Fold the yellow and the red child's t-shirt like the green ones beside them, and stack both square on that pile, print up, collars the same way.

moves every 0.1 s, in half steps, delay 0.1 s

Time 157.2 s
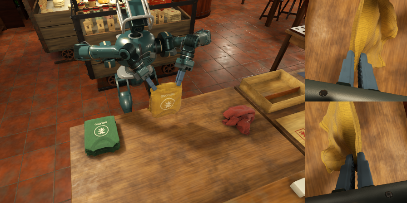C543 R500651432554582478529458414006e406623478 L528651440470581450471542586008e575631532

hold
B501498500
B501495500
B500491500
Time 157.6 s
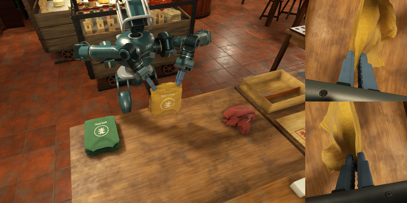C543 R499651431554582478529458414006e405623478 L526651439470581450471542586008e574631531

B500487500
B500483500
B500480500
B500477500
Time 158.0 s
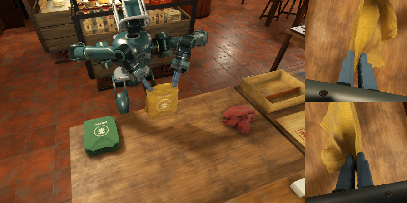C543 R493651429554582478529458414006e399623475 L520651437470581450471542586008e567631529

B500474499
B500472499
B500470500
B500467500
